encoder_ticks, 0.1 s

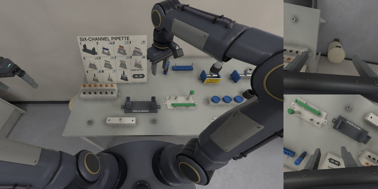R joints -33 17 -7 85 -19 87 0, 426 -125 1041, 3 -5 -100, -46 88 -6, 50. L joints 24 9 -1 73 -18 90 -26, 389 473 1036, 0 0 -100, 0 100 0, 110. Torso joints 403. Base. Head -6 55. Camera 43 -6 1406, 56 -6 -82, -10 -100 0
1671,2238,1966,3013,1831,3042,2052,50,2320,2147,2038,2875,1844,3071,1751,110,403,0,0,2048,1984,2678

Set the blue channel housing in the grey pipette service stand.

1745,2262,1954,2979,1815,3017,1880,50,2320,2147,2039,2875,1843,3072,1751,110,403,0,0,2048,1985,2678
